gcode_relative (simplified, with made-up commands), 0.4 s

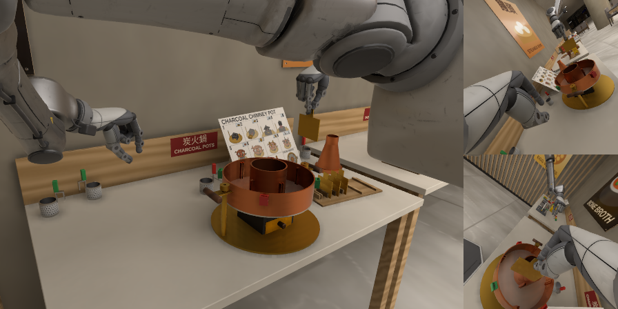R 482 -151 384, 0 8 -100, 7 99 8, 0, tips 17 43 133, 18 55 135, 7 48 68, -11 47 60. L 547 359 319, 18 -38 -91, -38 82 -42, 8, tips 16 -33 134, 17 -67 136, 7 -47 80, -11 -43 71. Base. Camera -161 586 577, 76 -55 -34, -57 -82 3

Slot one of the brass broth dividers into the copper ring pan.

T1 G91 G1 X-33.0 Y68.5 Z-47.1 A0.1 B0.0 C1.7 S0.0
T2 G91 G1 X0.1 Y0.9 Z-0.4 A0.0 B0.0 C0.0 S7.7
